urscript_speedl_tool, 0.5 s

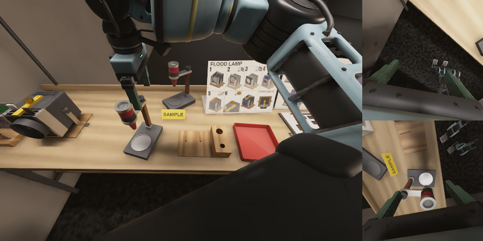R -117 218 304, 1 100 2, -2 2 -100, 105. L -552 202 33, 0 100 0, 92 0 38, 110. Base. Head -22 49. Camera 1344, 0 75 66, 100 0 0

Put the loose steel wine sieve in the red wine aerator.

speedl(in_tool([0.132, 0.005, -0.008, 0.01, 0.01, 0.00]), a=5) # right
rq_move(0) # right
speedl(in_tool([0.000, 0.000, 0.000, 0.00, 0.00, 0.00]), a=5) # left
rq_move(0) # left
set_base([0.000, 0.000, 0.000])
set_head([0.00, 0.00])
